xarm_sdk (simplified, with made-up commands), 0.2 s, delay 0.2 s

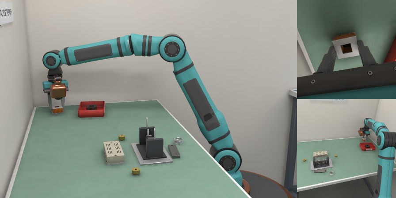R 863 -145 892, 0 0 -100, -97 -26 0, 47. Camera 649 1530 1359, -13 -96 -26, -99 14 0
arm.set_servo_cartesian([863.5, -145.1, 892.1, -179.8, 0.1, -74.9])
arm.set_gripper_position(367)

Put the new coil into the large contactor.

arm.set_servo_cartesian([862.8, -144.1, 929.8, -179.8, 0.0, -75.0])
arm.set_gripper_position(305)
